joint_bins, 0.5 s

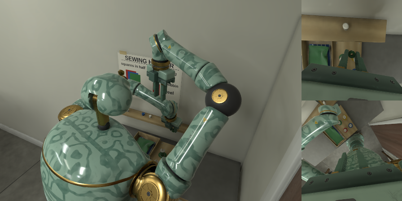R joints 145 14 -87 89 -88 130 -137, 316 -19 1354, 0 0 -100, -13 -99 0, 30. L joints 105 15 -110 94 100 -84 113, 534 48 998, 35 4 -94, 11 -99 0, 21. Torso joints 359. Base. Camera -196 -446 1749, 62 58 -53, 68 -73 1

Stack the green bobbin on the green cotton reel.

128 128 128 128 128 128 128 70 111 148 114 174 82 143 139 39 128 128 128 128
